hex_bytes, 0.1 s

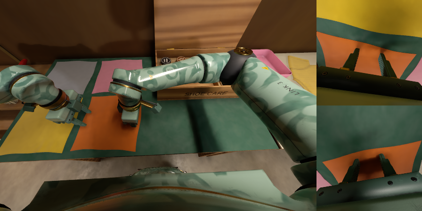R -100 414 175, -10 99 -1, -1 -1 -100, 50. L -310 414 179, 9 100 -1, 2 1 100, 50. Base. Head -3 60. Camera 1197, 0 87 50, 100 0 0

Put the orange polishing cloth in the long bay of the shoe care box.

8007FF8138008008008C78008058138008008008C5800800800800800
